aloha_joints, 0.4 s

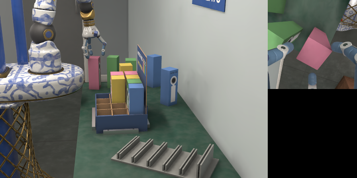R joints -30 9 22 133 -16 37 -100, 291 238 189, 12 -3 -99, -96 27 -12, 80, tips 0 -47 147, 42 24 146, -42 24 147. Torso joints 580. Base. Camera 195 -1552 569, 16 94 -31, 99 -17 0
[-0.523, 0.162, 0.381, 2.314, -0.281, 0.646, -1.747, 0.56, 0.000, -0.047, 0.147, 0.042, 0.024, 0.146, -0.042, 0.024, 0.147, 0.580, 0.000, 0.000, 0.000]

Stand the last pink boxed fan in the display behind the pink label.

[-0.544, 0.215, 0.364, 2.330, -0.337, 0.587, -1.681, 0.32, 0.000, -0.028, 0.147, 0.038, 0.022, 0.147, -0.028, 0.017, 0.147, 0.580, 0.000, 0.000, 0.000]
